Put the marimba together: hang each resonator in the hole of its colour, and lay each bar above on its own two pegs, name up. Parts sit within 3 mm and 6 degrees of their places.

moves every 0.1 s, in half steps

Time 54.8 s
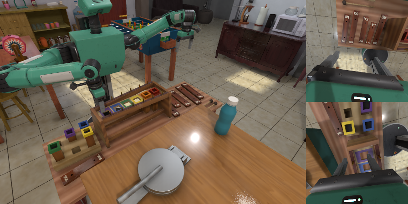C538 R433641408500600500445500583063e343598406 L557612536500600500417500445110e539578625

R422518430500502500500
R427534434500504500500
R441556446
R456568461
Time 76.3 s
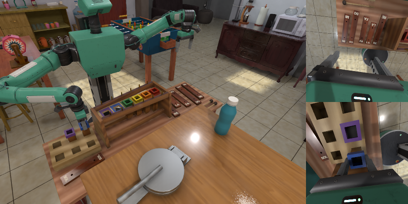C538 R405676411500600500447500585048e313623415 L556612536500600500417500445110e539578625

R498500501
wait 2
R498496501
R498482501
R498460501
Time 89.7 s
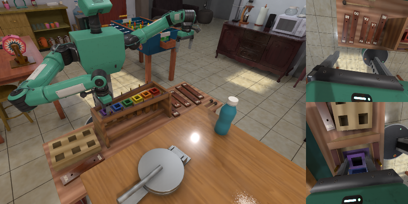C538 R438659421500600499438500579048e349625406 L557612536500600500417500445110e539578625

R498500501500502500507
R497500502500500500500
R496498500
hold
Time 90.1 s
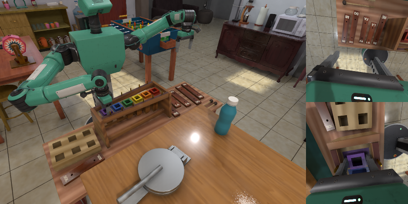C538 R438659421499600499439500579055e349625406 L557612536500600500417500445110e539578625

hold
R498498501
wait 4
L499500503
L503504505500498500500
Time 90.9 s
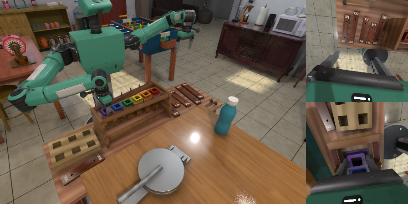C538 R438659421499600499439500579055e349625406 L557612536500600500417500445110e539578625

L507508508498496501500e498502504
L510514510497496502500e495502507
L513518511497494502500e498508508
L517524513498492501500e499514510
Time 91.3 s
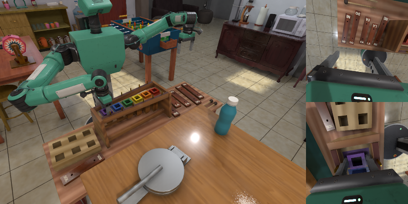C538 R438659421499600499439500579055e349625406 L560616538498600498419498441110e539580627

L520530514497492502500e499518510
L521534513497494502500e498520513
L522538515497492502500e500522512
L522546515496492505500e502528511
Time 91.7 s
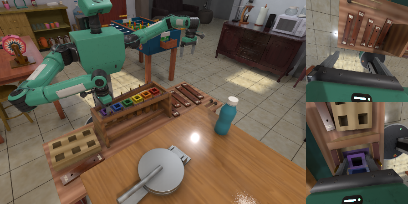C538 R438659421499600499439500579055e349625406 L565624541496600495423494437110e539585630

L521552513496492505500e502532511
L520556511496494505500e504538507
L520560507498494504500e506540506
L517564502497496502500e509542499
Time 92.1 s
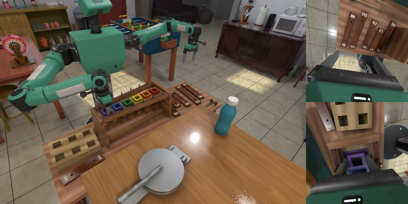C538 R438659421499600499439500579055e349625406 L570638542493599492426489433110e539592632

L512566497498496504500e511546496
L510568494498498504500e512544493
L510570490e515544489
L508568486498500501500e515542487
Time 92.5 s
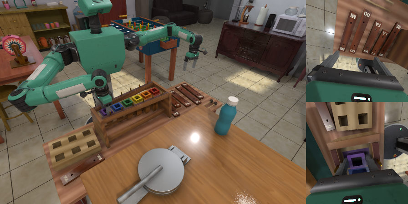C538 R438659421499600499439500579055e349625406 L573653540490599490427486433110e541601632

L503568482498502501500e518538483
L502568480501504502500e517532478
L501562478500506500500e520528475
L499560478502506499500
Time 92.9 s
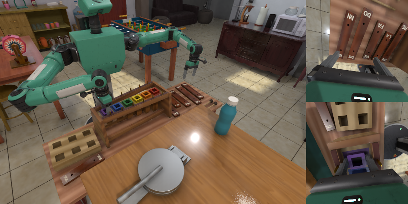C538 R438659421499600499439500579055e349625406 L574668536489599491425486436110e544608628

L497556479502506496500
L499552478502508496500e516520472
L500546479502508496500e518518471
L500540479504508495500
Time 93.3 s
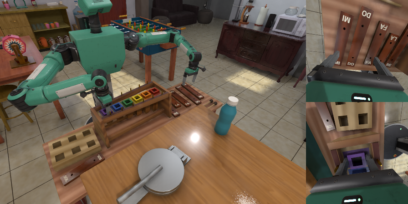C538 R438659421499600499439500579055e349624406 L574679531491599494421489440110e547612622

L500536484503508494500e515518475
Re501502497 L502532487503508494500e514488473
L503524489503506494500e515482475
Re502502499 L504524491505508493500e513482471
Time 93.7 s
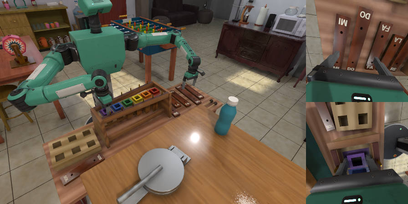C538 R438659421499600499439500579055e348624406 L575685528494600496418493443110e549613618

L507526492505508493500e514488473
L505520493505506493500e512492477
L502514496504504495500e511492482
L502508499502504496500e506496487
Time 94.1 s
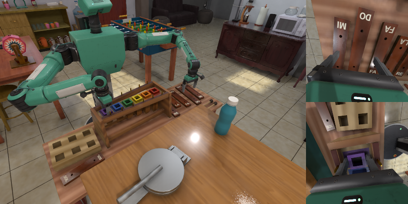C538 R438659421499600499439500579055e349624406 L576690527498600500415498447110e551610614

Re502500499 L502504499e505496488
L500502500501502497500
hold
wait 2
L498498501
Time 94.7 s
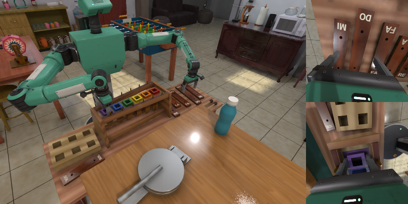C538 R438659421499600499439500579055e348624406 L577690527500600500415500448110e552610613

hold
L497496502
hold
hold
hold
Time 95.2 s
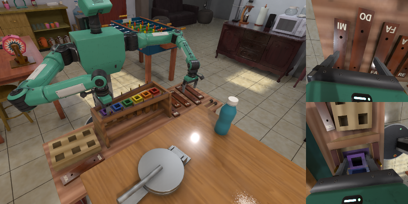C538 R438659421499600499439500579055e348624406 L577690527500600500415500448110e551610613

L495502503500500500460
L491510508500500500460
L484524516500502500464
L480540521
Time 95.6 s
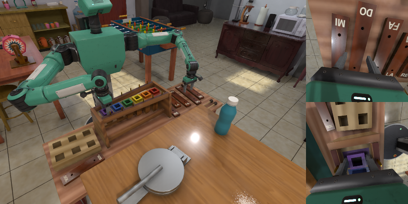C538 R438659421499600499439500579055e349624406 L575694529500600500414500449061e551610615

L481546518
L490540510
L495528503
L497514499
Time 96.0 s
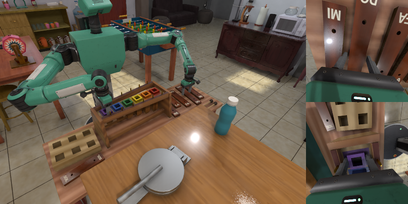C538 R438659421499600499439500579055e348624406 L573703531499600500414500449061e551612615

L498504501499500498479
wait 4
L497496499500500500491
hold
hold
R498496501 L498494501
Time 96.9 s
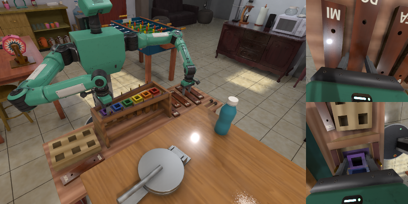C538 R438659421499600499439500579055e349624406 L573703531500600500414500449048e551612615

R498482501 L497480499
R497464499 L495462499
R496442500 L487436494
R495430499 L476414486500498500500
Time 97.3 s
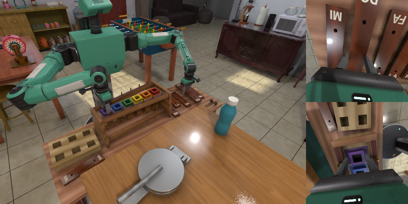C538 R438654420499600499439500579055e349621405 L572698531500600500414500449048e550611617

R490442487 L462408474
R485466470 L447414461502496499500
R476498447500498500500 L436426449
R470522428500498500508 L428436444500496500500
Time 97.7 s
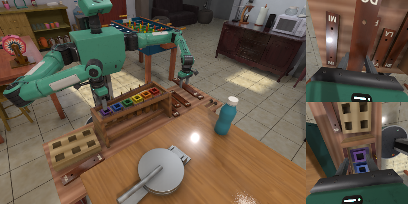C538 R435644414500600499439500579055e347617405 L562678522500600501415501447048e551609614

R465534416500498500500 L424444445500496500500
R462536411 L422444446500496500500
R463538408499496498500 L424444445500496500500
R462538406 L424444445
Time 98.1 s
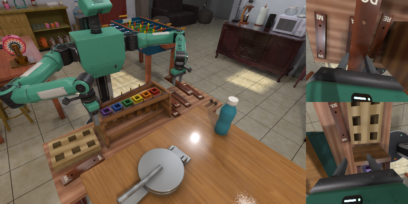C538 R429651397499600500438500578063e339620407 L548668512501600501417501444048e555607603

R463538408500496500500 L423446443498496501500
R461538409 L423446443
R463538408497498499500 L424446445500496500500
R462538411497496499500 L422446446500496500500
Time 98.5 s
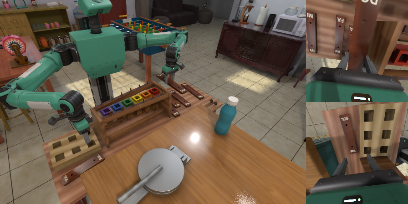C538 R420661375500600500435500576063e335622408 L529655498500600501419501441048e559602586

R466540422 L423446443499496498500
R474548439500498500500 L424446445
R486566464500498500500 L424452445500498500500
R494582485 L426460448
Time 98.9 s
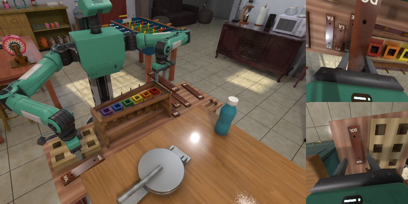C538 R415672361499600501434499575063e335625408 L513644486501600501420502439048e558596566

R498590497497498499500 L437476456498498501500
R499588503 L452492465
R500568504 L470506480
R502544503 L486514492
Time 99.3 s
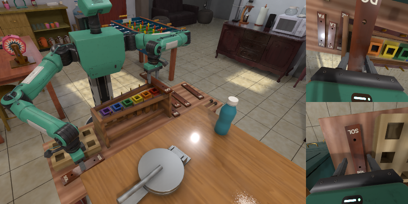C538 R414689360500600500433500574063e335632409 L503642478501600501421501439048e556594553

R502522503 L495512499
R499508503 L498506501
R498500501
hold
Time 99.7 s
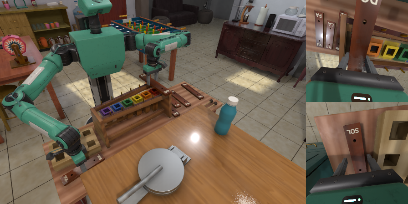C538 R414694360500600500433500574063e335634410 L501645477501600501421501439048e556595552

hold
hold
R502498503 L500498504
R500502504 L501502506
R501506506 L501506506
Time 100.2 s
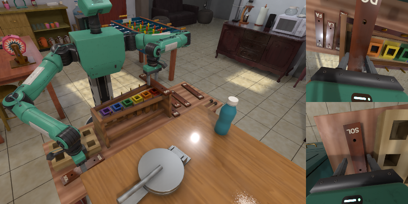C538 R415695361500600500433500574063e335634410 L502645477501600501421501439048e556596552

R501508506 L500508504498500501500
R500508504 L499506503
R500506504 L499506503
R500506504 L499506503
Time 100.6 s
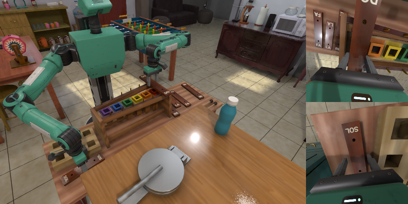C538 R415697361500600500433500574063e335635410 L502647478500600500421500439048e557597553

R500508504 L501508502
R499510503 L501508502
R499508503 L498508501
R499508503 L498506501
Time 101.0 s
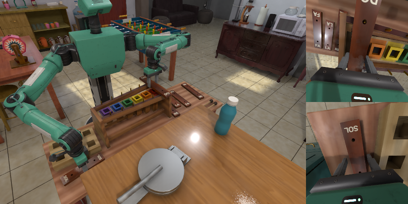C538 R415699362500600500433500574063e336636410 L502649478500600500421500439048e557598553

R498508501 L499506503
R498508501 L499506503
R499506503 L499508503
R499506503 L498506501
